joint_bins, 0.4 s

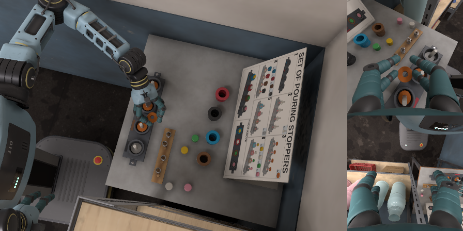R joints 106 42 -54 132 -46 113 -167, 234 -133 348, 0 0 -100, 0 100 0, 112, tips 19 -66 131, 19 66 131, -19 66 131, -19 -66 131. L joints -2 77 -10 120 -81 48 -129, 449 234 100, 36 -61 -71, -86 -51 0, 17, tips 19 16 130, 19 -17 130, -19 -23 131, -19 23 131. Torso joints 686. Base. Camera 573 -37 1295, -5 24 -97, 99 16 -1

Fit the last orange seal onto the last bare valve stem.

128 128 128 128 128 128 128 255 128 128 128 128 128 128 128 128 128 128 128 128 175 89 91 137 115 172 118 38 128 128 128 128 128 128 128 128 128 128 128 128 128 128 128 128
